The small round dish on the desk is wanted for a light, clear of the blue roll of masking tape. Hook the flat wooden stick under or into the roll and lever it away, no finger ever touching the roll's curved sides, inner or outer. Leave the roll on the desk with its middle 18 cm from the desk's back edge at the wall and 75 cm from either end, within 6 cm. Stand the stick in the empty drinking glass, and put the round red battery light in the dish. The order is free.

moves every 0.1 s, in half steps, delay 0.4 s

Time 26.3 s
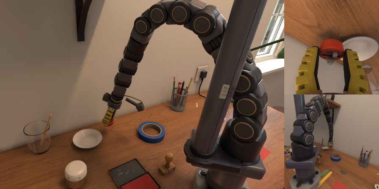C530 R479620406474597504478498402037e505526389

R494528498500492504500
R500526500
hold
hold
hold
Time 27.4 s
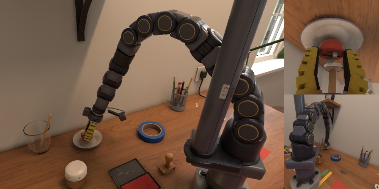C530 R464627394466594495513499401037e498535389

R502510500
R500508500
R500508500
R500510500
R500510500
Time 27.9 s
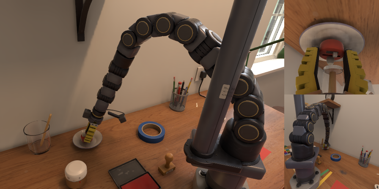C530 R465630394466594495513499401037e498537391

R500508500
R500500500
hold
hold
hold
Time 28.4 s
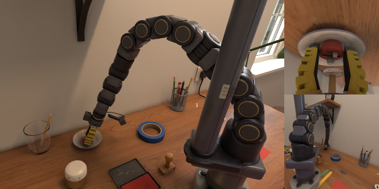C530 R465632394466594495513499401038e498539392

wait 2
R500500500500500500517
hold
R498500500
hold
R500498500
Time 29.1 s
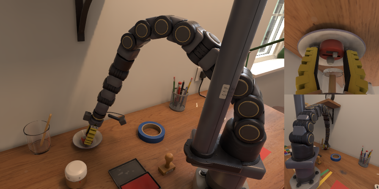C530 R465632394466594495513499401037e498539392

R508480502
R516458503
R524446499
R532444496
R540442492
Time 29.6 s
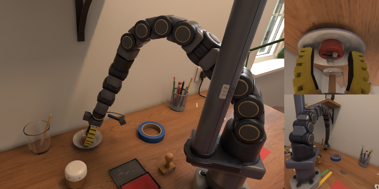C530 R465631394466594495513499401052e498537391

R553444487
R549454485
R535468488
R519484491
hold
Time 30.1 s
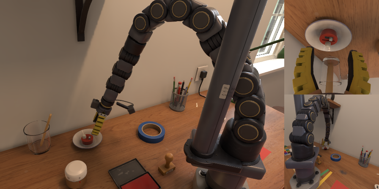C530 R473617393466594495513500401052e505525390

hold
hold
hold
hold
hold
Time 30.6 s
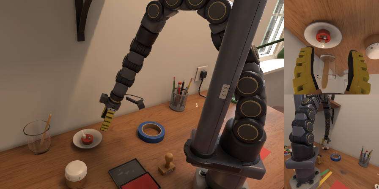C530 R480611391466594495513500401052e513518389

hold
hold
hold
hold
hold
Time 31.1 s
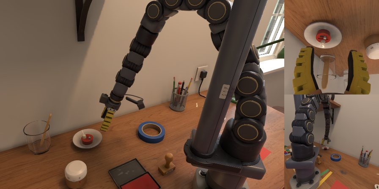C530 R480611391466594495513499401052e513518389

hold
hold
hold
hold
hold
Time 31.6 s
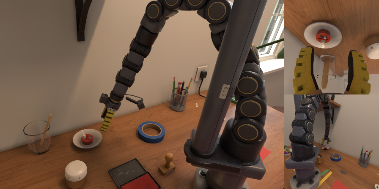C530 R480611391466594495513499401052e513518389

done
